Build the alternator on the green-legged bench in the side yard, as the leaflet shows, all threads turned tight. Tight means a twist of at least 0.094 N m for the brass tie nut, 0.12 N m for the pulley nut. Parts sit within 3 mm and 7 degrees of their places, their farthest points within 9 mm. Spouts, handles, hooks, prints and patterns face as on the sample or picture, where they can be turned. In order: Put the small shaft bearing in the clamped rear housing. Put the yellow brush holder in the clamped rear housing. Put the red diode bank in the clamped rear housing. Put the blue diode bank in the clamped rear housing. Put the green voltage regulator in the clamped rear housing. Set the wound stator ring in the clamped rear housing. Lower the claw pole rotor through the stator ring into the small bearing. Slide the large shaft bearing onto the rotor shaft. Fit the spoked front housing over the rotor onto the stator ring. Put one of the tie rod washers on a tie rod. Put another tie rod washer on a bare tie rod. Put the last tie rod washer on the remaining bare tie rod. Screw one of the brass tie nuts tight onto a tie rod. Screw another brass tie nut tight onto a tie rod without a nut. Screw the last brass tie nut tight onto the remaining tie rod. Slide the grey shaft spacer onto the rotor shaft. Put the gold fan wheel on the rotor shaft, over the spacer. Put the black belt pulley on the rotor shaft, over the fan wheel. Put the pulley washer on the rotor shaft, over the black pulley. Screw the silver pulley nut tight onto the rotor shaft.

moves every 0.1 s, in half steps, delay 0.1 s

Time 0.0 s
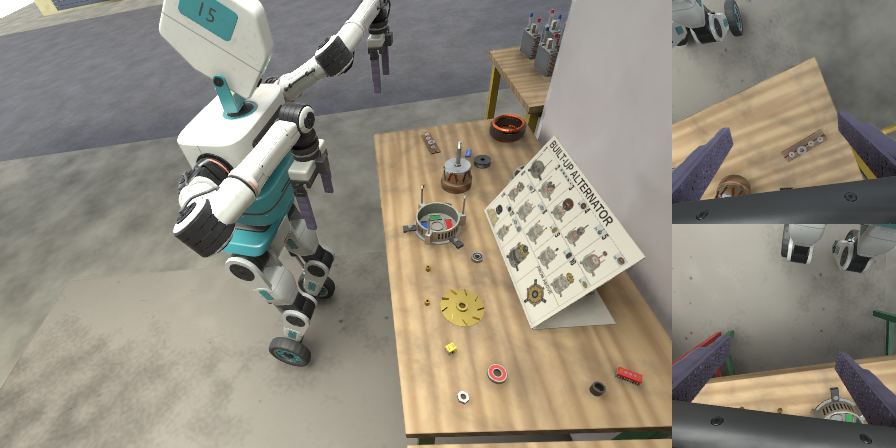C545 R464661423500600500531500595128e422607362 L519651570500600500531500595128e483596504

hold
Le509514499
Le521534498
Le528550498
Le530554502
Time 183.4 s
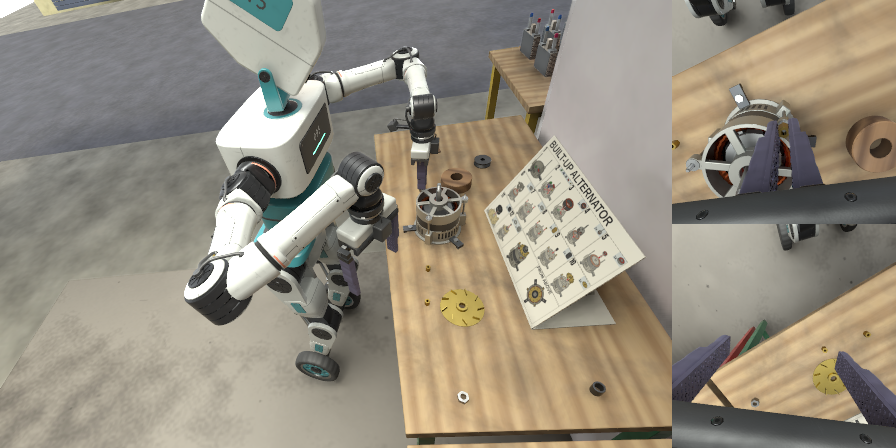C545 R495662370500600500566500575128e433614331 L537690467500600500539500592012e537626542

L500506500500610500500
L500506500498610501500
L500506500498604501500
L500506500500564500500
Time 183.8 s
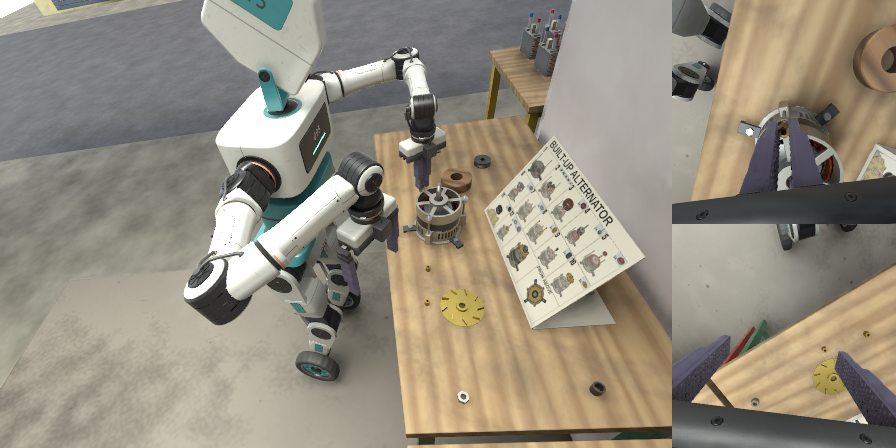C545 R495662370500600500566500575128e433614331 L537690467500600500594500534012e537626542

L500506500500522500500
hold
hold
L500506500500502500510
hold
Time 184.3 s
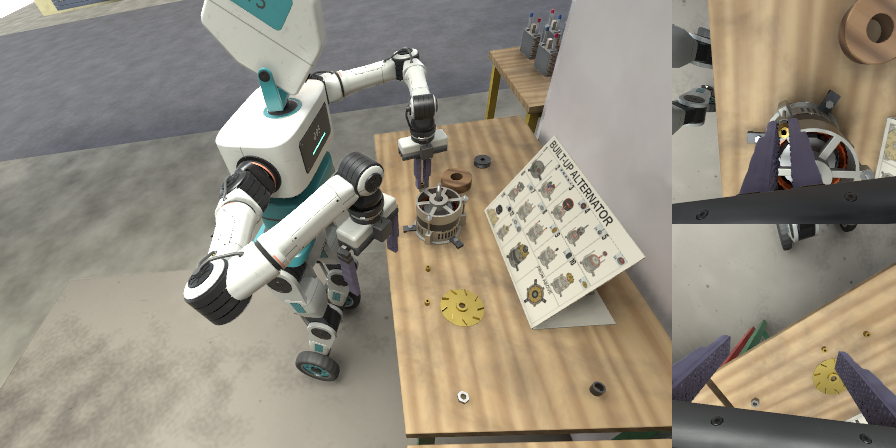C545 R495662370500600500566500575128e433614331 L537690467500600500599500516012e537626542

L500506500500500500500
hold
L500500500500476500500
L500500500500434500500e499494503
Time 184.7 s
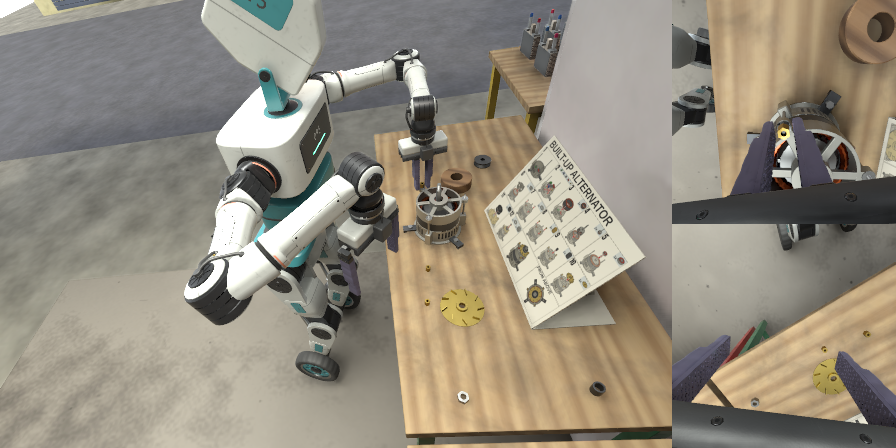C545 R495662370500600500566500575128e433614331 L537691467500600500599500516022e537627542

L500500500500404500500
L500498500500396500500
L500498500500394500500
L500500500500394500500e499492503
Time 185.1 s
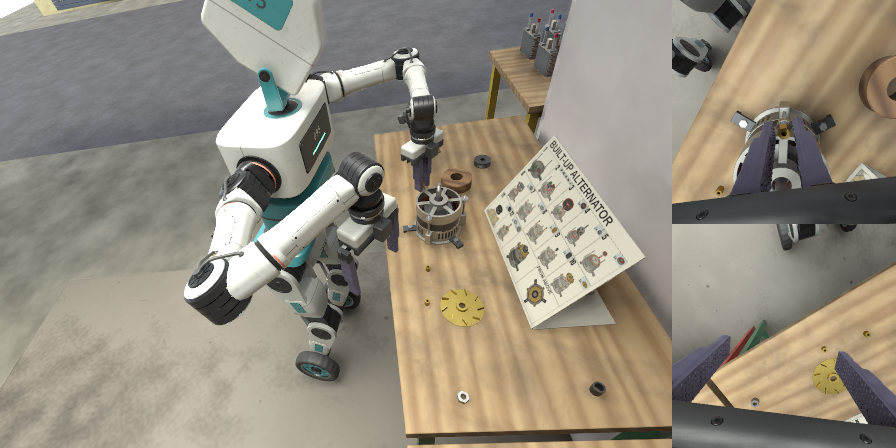C545 R495662370500600500566500575128e433614331 L537691467500600500570500571022e537626542

L500500500501394502500
L500500500501394502500
L500500500500394500500
L500500500500394500500
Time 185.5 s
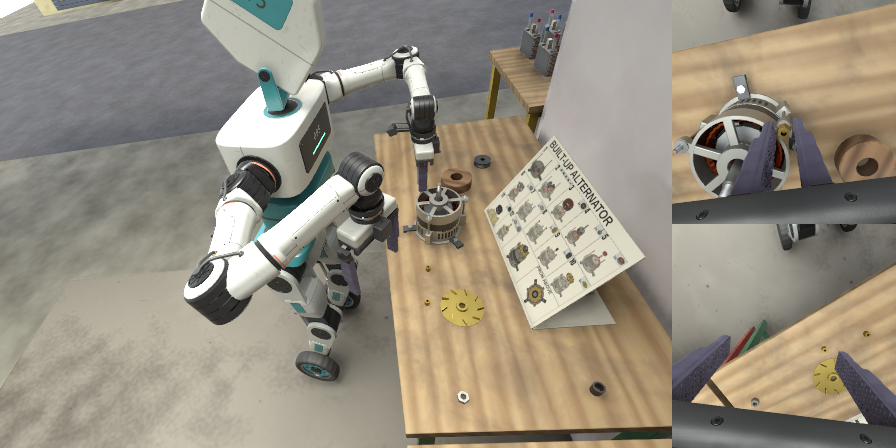C545 R495662370500600500566500575128e433614331 L537691467499600500497500600022e537625542

L500500500500396500500
L500500500500396500500e498490501
L500500500500394500500
L500498500500394500500
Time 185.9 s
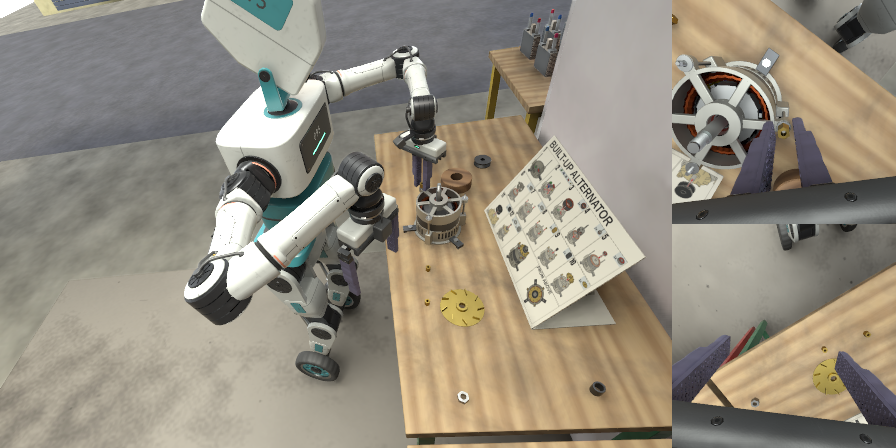C545 R495662370500600500566500575128e433614331 L537691467500600500426500567022e537624542

L500498500500394500500
L500500500500394500500
L500500500500394500500
L500500500500396500500
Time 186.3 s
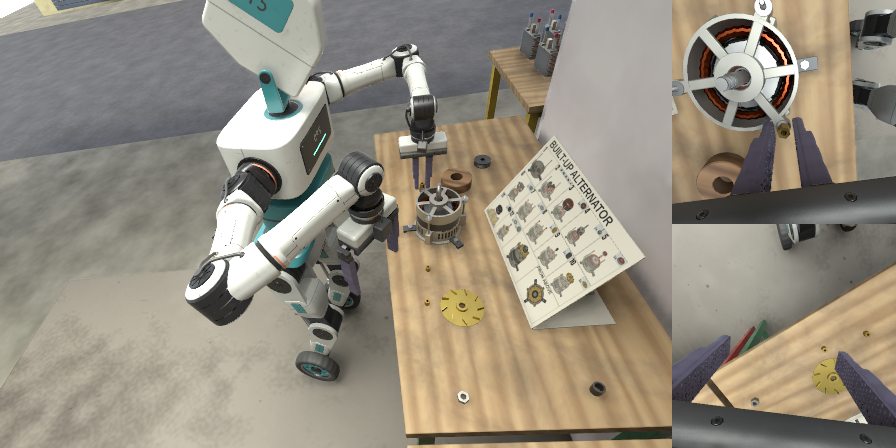C545 R495662370500600500566500575128e433614331 L537691467500600500400500493022e537624542

L500500500500396500500e499490503
L500500500500394500500
L500500500500394500500
L500500500501394502500
